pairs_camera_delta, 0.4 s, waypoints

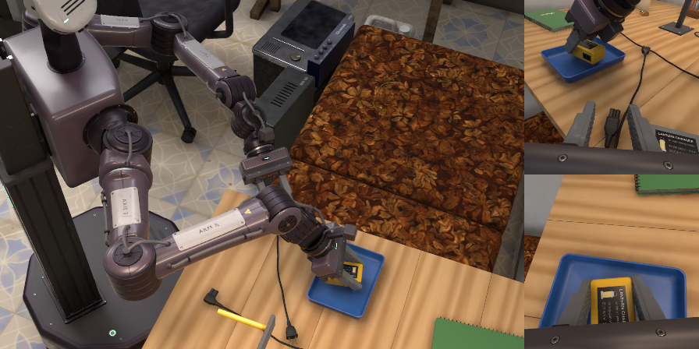R 199 210 1541, 64 55 54, -17 78 -60, 45. L 41 69 1626, 35 91 -20, -92 30 -23, 38. Camera 1386, 0 -61 -79

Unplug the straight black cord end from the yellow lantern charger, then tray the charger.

R: position x=-1 y=+7 z=+8 rotation rx=+0.1 ry=+0.0 rz=-0.1 grip=-10 | L: position x=-10 y=-41 z=-14
